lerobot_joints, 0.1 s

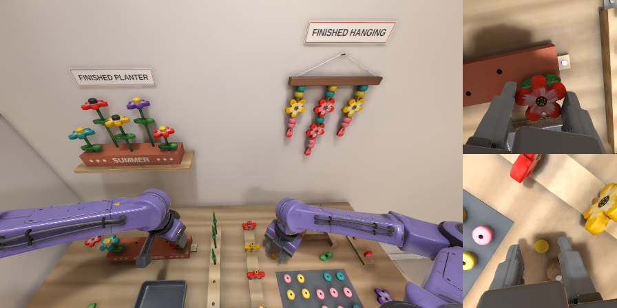R joints 64 78 100 140 -69 -97 -33, 314 -216 45, -8 11 -99, 83 56 0, 39. L joints 118 43 61 126 -62 -78 68, 406 107 112, 11 -7 -99, -54 -84 0, 50. Torso joints 712. Base. Camera 135 -20 642, 78 -18 -60, -22 -97 0
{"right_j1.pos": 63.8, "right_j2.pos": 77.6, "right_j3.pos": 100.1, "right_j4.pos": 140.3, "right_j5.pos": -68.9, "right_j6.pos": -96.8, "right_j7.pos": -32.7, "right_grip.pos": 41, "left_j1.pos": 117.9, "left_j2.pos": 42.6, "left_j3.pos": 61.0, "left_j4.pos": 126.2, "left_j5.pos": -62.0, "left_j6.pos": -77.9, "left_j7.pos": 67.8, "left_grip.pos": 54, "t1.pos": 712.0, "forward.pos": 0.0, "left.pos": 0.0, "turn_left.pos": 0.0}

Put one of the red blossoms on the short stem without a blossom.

{"right_j1.pos": 63.8, "right_j2.pos": 77.6, "right_j3.pos": 100.1, "right_j4.pos": 140.3, "right_j5.pos": -68.9, "right_j6.pos": -96.8, "right_j7.pos": -32.7, "right_grip.pos": 41, "left_j1.pos": 117.9, "left_j2.pos": 42.7, "left_j3.pos": 60.9, "left_j4.pos": 126.4, "left_j5.pos": -62.5, "left_j6.pos": -77.6, "left_j7.pos": 67.9, "left_grip.pos": 69, "t1.pos": 712.0, "forward.pos": 0.0, "left.pos": 0.0, "turn_left.pos": 0.0}
